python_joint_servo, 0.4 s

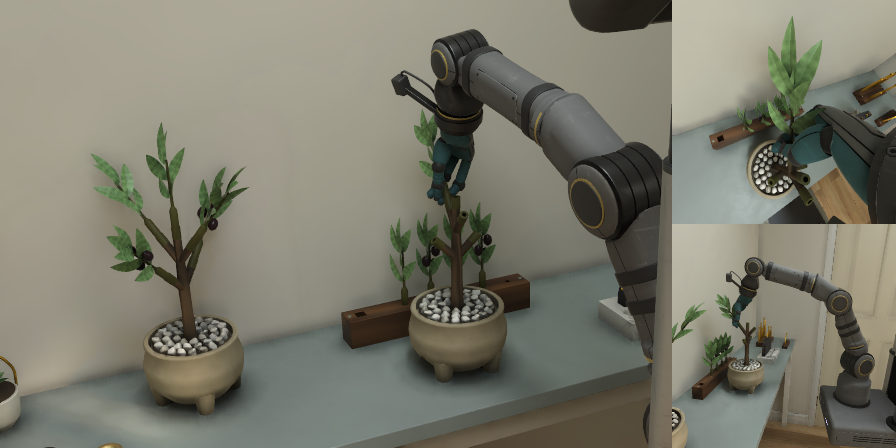R joints -21 19 -23 60 1 84 72, 539 42 253, 8 47 -88, 40 -82 -41, 0, tips 9 44 100, 16 36 101, 3 47 104. Torso joints 383. Base. Camera -599 711 728, 85 -38 -36, -43 -90 -7
arm.servo_j([-0.359, 0.339, -0.401, 1.047, 0.016, 1.467, 1.259])
arm.gripper.move(0.000)
arm.move_thumb(0.009, 0.044, 0.100)
arm.move_index(0.016, 0.036, 0.101)
arm.move_middle(0.003, 0.047, 0.104)
torso.move(0.383)
base.move(0.000, 0.000, 0.000)

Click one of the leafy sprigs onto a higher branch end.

arm.servo_j([-0.354, 0.369, -0.395, 1.014, 0.016, 1.481, 1.235])
arm.move_thumb(0.010, 0.041, 0.100)
arm.move_index(0.017, 0.039, 0.102)
arm.move_middle(0.003, 0.050, 0.105)
